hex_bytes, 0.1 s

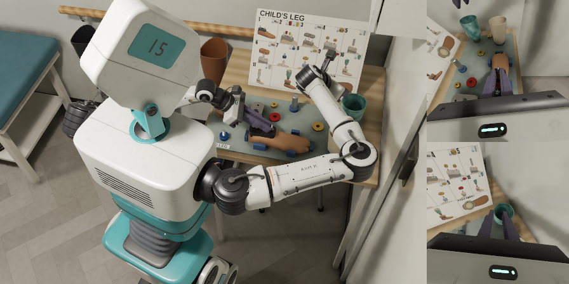R 346 1080 1007, 54 71 45, 64 0 -77, 26. L 100 1182 951, 77 63 -10, -13 0 -99, 12. Base. Camera 1285, -6 80 60, 100 7 0

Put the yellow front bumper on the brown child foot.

800800800800800800CCC7F180180D800800800EDC800800800
